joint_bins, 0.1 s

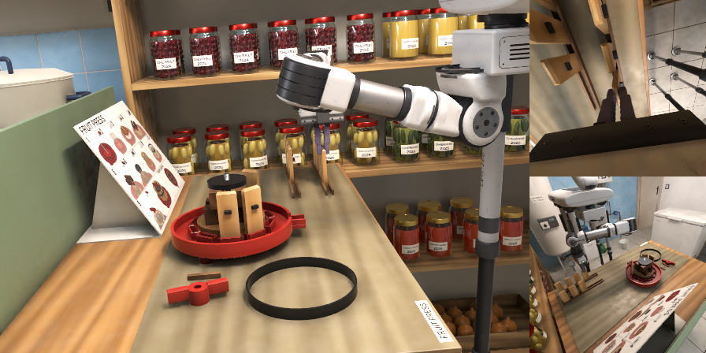R joints -16 107 81 121 71 89 -18, 506 -296 111, 0 0 -100, -100 -1 0, 9. Torso joints 620. Base. Camera 669 1052 432, 0 -96 -27, -100 2 -8

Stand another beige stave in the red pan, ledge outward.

125 130 122 126 123 132 131 0 128 128 128 128
